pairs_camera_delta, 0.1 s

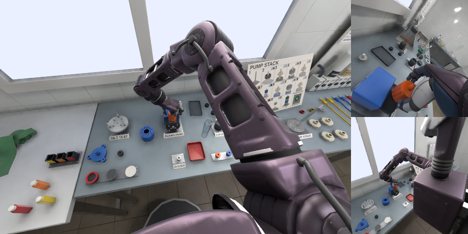R -16 -18 623, 0 61 79, 100 -5 4, 47, tips 13 10 105, 20 69 106, 5 69 105, -8 33 55, -18 32 50. Base. Head -18 52. Camera 617, 0 -61 -79

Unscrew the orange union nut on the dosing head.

position x=+1 y=+1 z=+1 rotation rx=-0.1 ry=-0.1 rz=-1.0 grip=-8 thumb thumb_x=+0 thumb_y=+5 thumb_z=+0 index index_x=+0 index_y=-4 index_z=+0 middle middle_x=+0 middle_y=-5 middle_z=+0 ring ring_x=+0 ring_y=+0 ring_z=+0 little little_x=+0 little_y=+0 little_z=-1 | head pan=+0.1 tilt=-0.1
